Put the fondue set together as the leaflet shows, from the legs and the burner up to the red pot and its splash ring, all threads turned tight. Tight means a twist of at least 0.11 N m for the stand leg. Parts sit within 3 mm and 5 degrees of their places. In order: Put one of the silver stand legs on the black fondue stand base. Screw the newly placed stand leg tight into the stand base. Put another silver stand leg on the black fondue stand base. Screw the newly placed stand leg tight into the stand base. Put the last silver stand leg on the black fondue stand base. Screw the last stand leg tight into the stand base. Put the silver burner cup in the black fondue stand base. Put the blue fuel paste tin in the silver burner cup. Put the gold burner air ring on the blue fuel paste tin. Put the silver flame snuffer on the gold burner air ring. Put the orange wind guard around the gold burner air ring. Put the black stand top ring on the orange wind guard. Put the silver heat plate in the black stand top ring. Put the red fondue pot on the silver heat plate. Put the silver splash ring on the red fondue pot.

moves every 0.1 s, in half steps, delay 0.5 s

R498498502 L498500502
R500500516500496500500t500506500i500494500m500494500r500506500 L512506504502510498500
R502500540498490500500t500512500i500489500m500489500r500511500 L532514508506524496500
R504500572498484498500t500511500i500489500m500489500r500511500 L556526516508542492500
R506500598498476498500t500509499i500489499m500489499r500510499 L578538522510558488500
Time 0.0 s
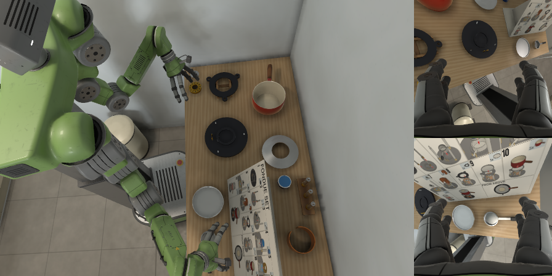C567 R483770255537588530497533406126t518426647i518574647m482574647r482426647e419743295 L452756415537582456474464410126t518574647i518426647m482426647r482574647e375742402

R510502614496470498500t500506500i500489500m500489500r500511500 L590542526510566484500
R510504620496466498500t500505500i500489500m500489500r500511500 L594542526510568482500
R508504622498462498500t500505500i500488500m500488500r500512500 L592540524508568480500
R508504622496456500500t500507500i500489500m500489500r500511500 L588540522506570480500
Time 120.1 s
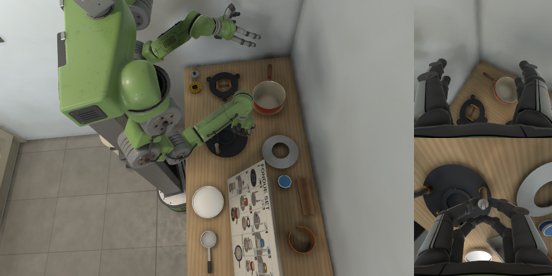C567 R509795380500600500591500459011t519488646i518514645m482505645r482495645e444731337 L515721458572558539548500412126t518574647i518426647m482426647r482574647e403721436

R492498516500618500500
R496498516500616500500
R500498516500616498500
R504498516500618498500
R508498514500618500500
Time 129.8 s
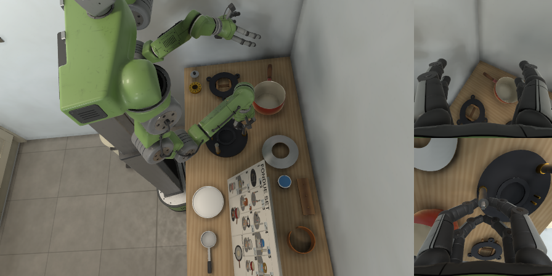C567 R510795389499600500402500479010t517488646i518514646m482505645r482495645e450738341 L515721458572558539548500412126t518574647i518426647m482426647r482574647e403721436

R498500498500500500500i498457471
Ri498457471
Ri498458471
Ri498458471
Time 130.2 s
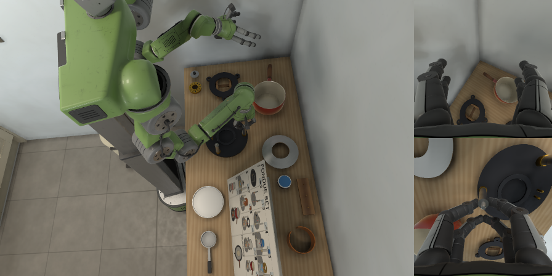C567 R510795389500600500401500485010t517488646i518514646m482505645r482495645e450738341 L515721458572558539548500412126t518574647i518426647m482426647r482574647e403721436

R498500498500500500500i498458471
Ri498458471
hold
Rm500463470r500537470
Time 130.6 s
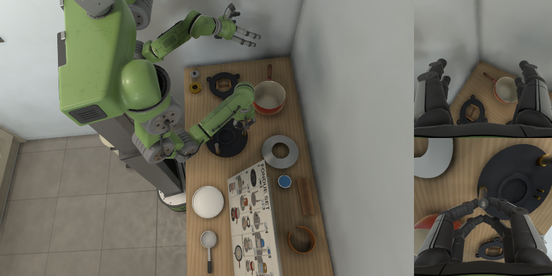C567 R510795389500600500401500485010t517488646i518514646m482505645r482495645e450738341 L515721458572558539548500412126t518574647i518426647m482426647r482574647e403721436

R498500498500500500500m500464470r500536470
Rm500465470r500535470
Rm500466471r500534471
Rt503530481
Rm500467472r500533472
Rt501518491i500474487m500483487r500517487
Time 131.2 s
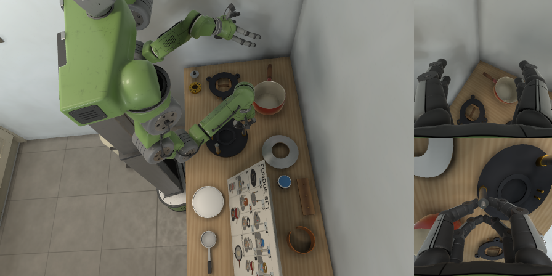C567 R510795389500600500401500484010t517488646i518514646m482505645r482496645e450738341 L515721458572558539548500412126t518574647i518426647m482426647r482574647e403721436

Rt499502500i500497500m500504500r500496500
Rt499499500i500501500m500507501r500493501
R500500498t500499500i500501500m500508502r500492502
Rt500499499i500501499
Rt500498500i500502500m500503501r500497501
Rt501492500i500508500m500510502r500490502
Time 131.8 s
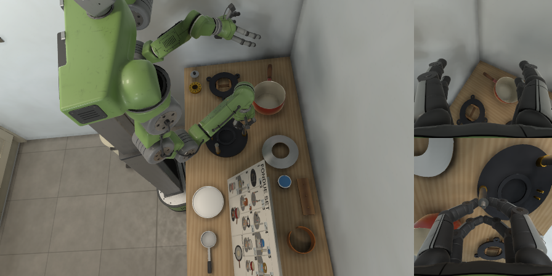C567 R510795389500600500401500484011t517488646i518514646m482505642r482495642e450738341 L515721458572558539548500412126t518574647i518426647m482426647r482574647e403721436

Rt502489500i500510500m500511502r500488502
Rt502494500i500506500m500510502
R498498500i500501500
Rr500498501
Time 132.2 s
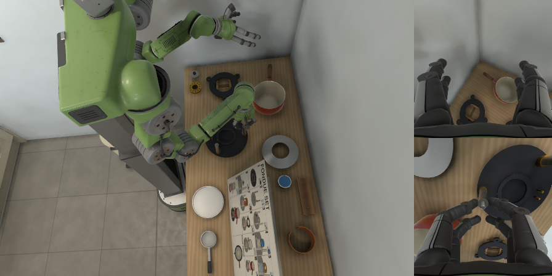C567 R510795389500600500401500484016t516485646i518517646m482513644r482487644e450738341 L515721458572558539548500412126t518574647i518426647m482426647r482574647e403721436

hold
hold
hold
hold
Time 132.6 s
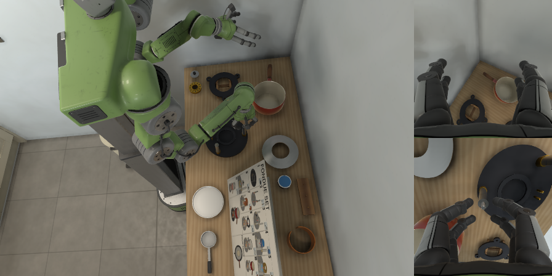C567 R510795389500600500401500484033t518476646i518525646m482524646r482476646e450738341 L515721458572558539548500412126t518574647i518426647m482426647r482574647e403721436

R500500498500502500500m500499500r500501500
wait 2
R498478496t500497500i500503500m500502500r500498500
R500454494t500492500i500508500m500508500r500492500
R500438496t500487500i500514500m500514500r500487500
R498436498t500484500i500517500m500517500r500483500
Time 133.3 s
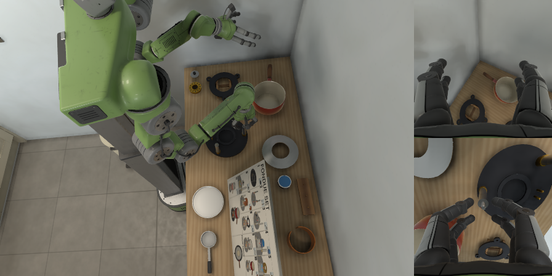C567 R510795389500600500401500485031t519476647i518523646m482524646r482476647e450738341 L515721458572558539548500412126t518574647i518426647m482426647r482574647e403721436

R498444498t500483500i500518500m500518500r500482500
R500456500t500486500i500515500m500515500r500485500
R500476500
hold
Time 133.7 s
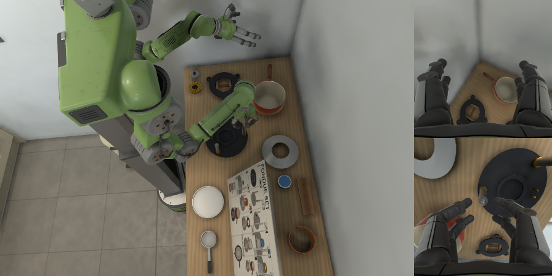C567 R510789388500600500401500485041t519471647i518528647m482528646r482472647e450737341 L515721458572558539548500412126t518574647i518426647m482426647r482574647e403721436

hold
hold
hold
B497497500
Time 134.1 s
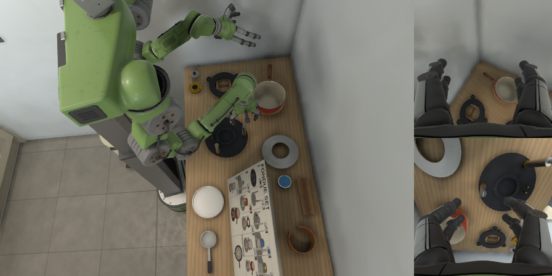C567 R510778388500600501401500485080t519452647i518548647m482548647r482452647e451734342 L515721458572558539548500412126t518574647i518426647m482426647r482574647e403721436

B491492500
B484485500
B477479500
B471474500
B465469500
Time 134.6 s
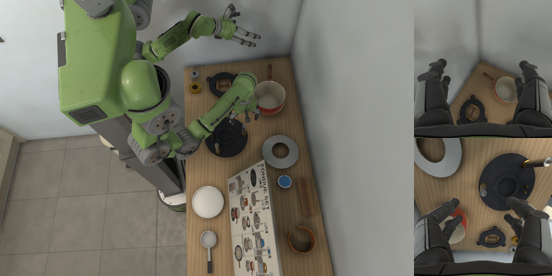C567 R510778388499600500401500485085t519450647i518550647m482550647r482450647e452734342 L515721458572558539548500412126t518574647i518426647m482426647r482574647e403721436

R496498496 B461465500
B457461500
B454458500
B451456500
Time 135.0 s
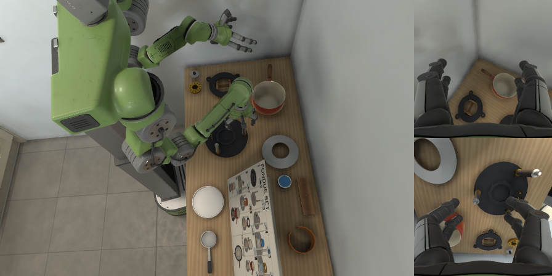C567 R505778380499600500401499485085t519450647i518550647m482550647r482450647e447734335 L510721450572558539548500412126t518574647i518426647m482426647r482574647e398721429

B449454500
B448453501
B448453501
B449454500
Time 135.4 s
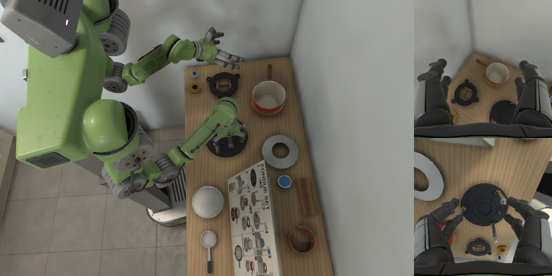C567 R491778360500600500401500485085t519450647i518550647m482550647r482450647e434734317 L496721430572558539548500412126t518574647i518426647m482426647r482574647e385721410

B450456500
B453458500
B456461500
B460464500
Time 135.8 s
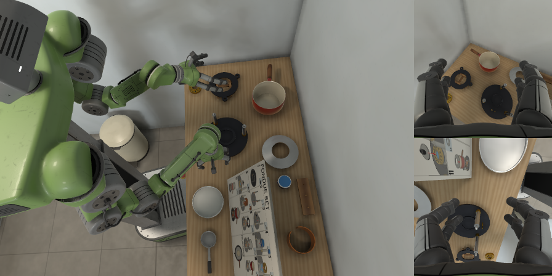C567 R474778335500600500401500485085t519450647i518550647m482550647r482450647e418734293 L479721405572558540549500413126t518574647i518426647m482426647r482574647e369721386

B465468500
B471473500
B477479500
B483484500
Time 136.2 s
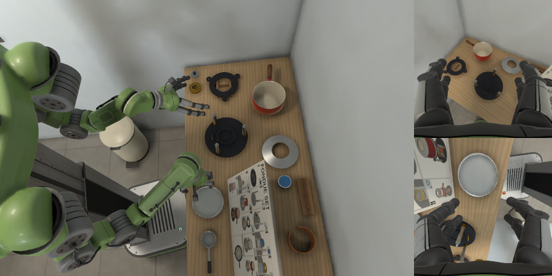C567 R458777311500600500401500485085t519450647i518550647m482550647r482450647e401734269 L463720381572557540549500413126t518574647i518426647m482426647r482574647e352721362

B489490500
hold
hold
hold
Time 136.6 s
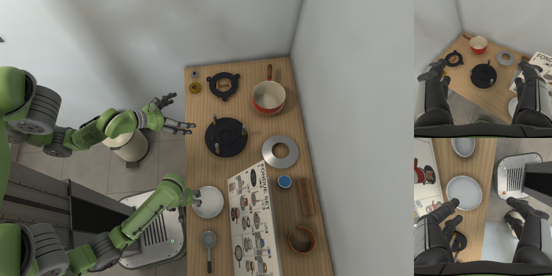C567 R447777295500600501401500485085t519450647i518550647m482550647r482450647e390734251 L451720364572557540549500413126t518574647i518426647m482426647r482574647e341721345

hold
hold
hold
hold
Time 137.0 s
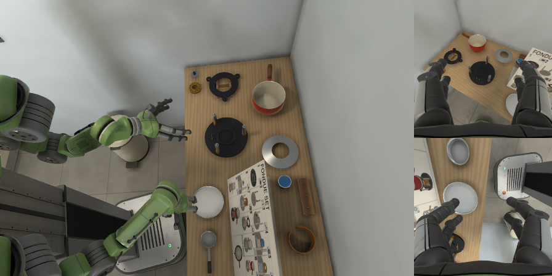C567 R444777291500600501401500485085t519450647i518550647m482550647r482450647e386734245 L448720360572557540549500413126t518574647i518426647m482426647r482574647e337721339

hold
hold
hold
R510514486
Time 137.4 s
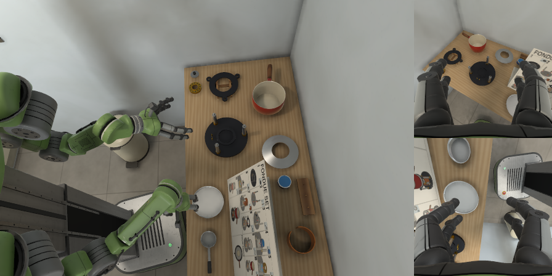C567 R445778292499600500401499485085t519450647i518550647m482550647r482450647e386734246 L449721362571558539548500413126t518574647i518426647m482426647r482574647e337721339

R522530470500498500500
R534546454
R544558440500498500500
R550566432500496498500
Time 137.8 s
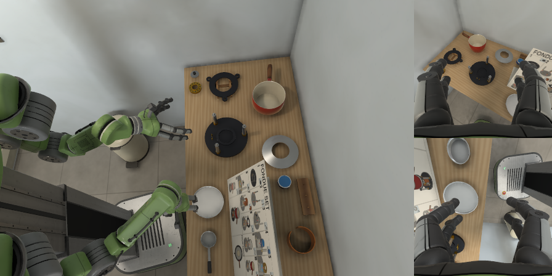C567 R444778291500600500401500485085t519450647i518550647m482550647r482450647e386734246 L449721361572558540549500413126t518574647i518426647m482426647r482574647e337721339

R550570432
R548566436500498498500
R544558442500498498500
R532544454498498498500
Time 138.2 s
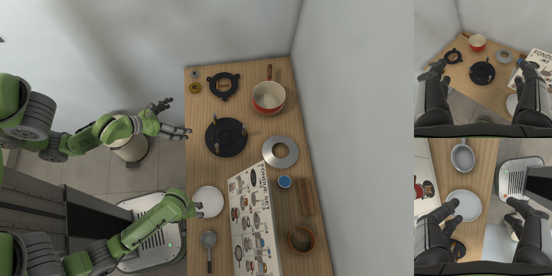C567 R450785284499600500401499484085t519450647i518550647m482550647r482450647e386735245 L449721361572558540548500413126t518574647i518426647m482426647r482574647e337721339

R520530468498498498500
R510514484
hold
hold
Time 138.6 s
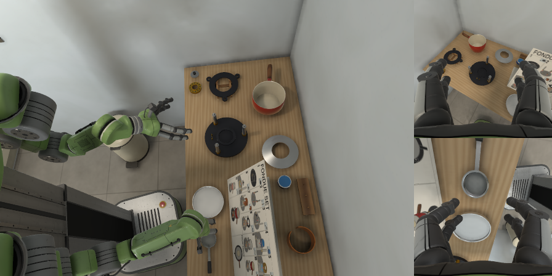C567 R461800270499600501402499482085t519450647i518550647m482550647r482450647e388738245 L449721361572558540548500413126t518574647i518426647m482426647r482574647e337721339

hold
hold
R500514498
R500528496500498498500
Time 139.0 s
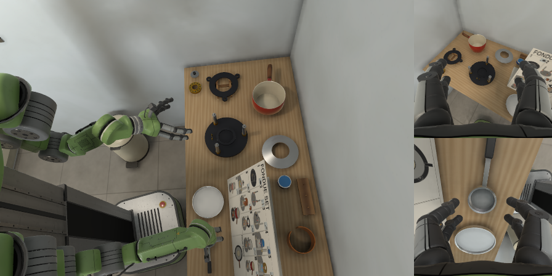C567 R466806264499600500402499481085t519450647i518550647m482550647r482450647e391739245 L449721361571558540548500413126t518574647i518426647m482426647r482574647e337721339

R498534498
R498532498t500505500i500497500m500497500r500502500
R498528500t500507500i500495500m500495500r500505500
R498522500m500495500
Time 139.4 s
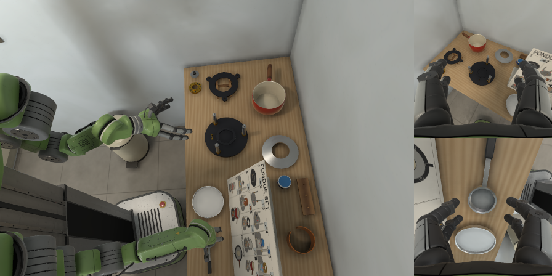C567 R466806264500600500402500481085t519450647i518550647m482550647r482450647e391739245 L449721361572558540548500413126t518574647i518426647m482426647r482574647e337721339

R498512500t500502500i500495500m500495500r500505500
hold
hold
Ri500496500m500496500r500504500
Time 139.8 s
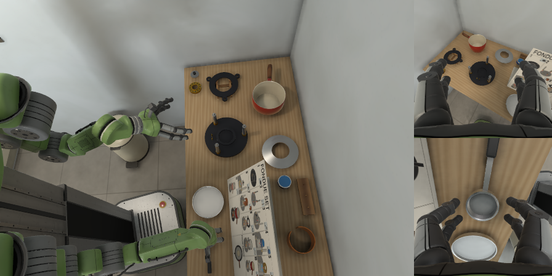C567 R466813264500600500402500480081t519452647i518549647m482549647r482451647e392740245 L449721361572558540548500413126t518574647i518426647m482426647r482574647e337721339

Rt500510499i500483498m500483498r500517498
Rt500504500i500496500m500496500r500504500
Rt500508500i500495500m500495500r500505500
Ri500501501m500501501r500499501
Rt500505500
